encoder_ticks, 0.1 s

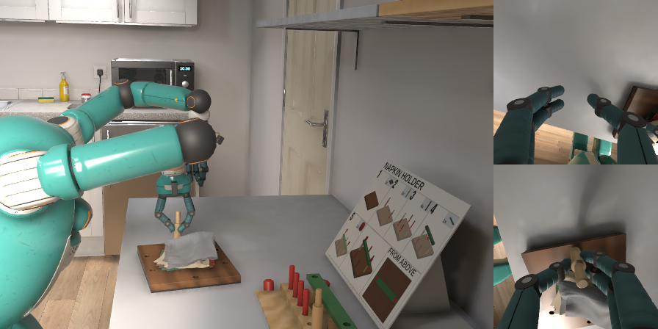R joints 131 32 -85 107 97 -80 103, 393 74 71, 7 1 -100, 100 -1 7, 6, tips 0 -12 143, 12 14 146, -12 9 145. L joints 128 90 -88 112 -72 89 -26, 471 290 145, -1 0 -100, 26 -97 0, 34, tips 0 26 146, 12 -25 147, -12 -25 146. Torso joints 357. Base. Camera 295 -1336 559, 19 96 -22, 98 -19 3
3533,2409,1080,3261,3155,1143,3217,6,0,-12,143,12,14,146,-12,9,145,3509,3069,1045,3322,1227,3060,1754,34,0,26,146,12,-25,147,-12,-25,146,357,0,0,2048

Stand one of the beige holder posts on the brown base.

3525,2406,1074,3261,3148,1148,3217,0,0,18,124,12,-15,130,-12,-15,131,3509,3069,1045,3320,1227,3060,1752,34,0,26,145,12,-25,147,-12,-25,146,357,0,0,2048
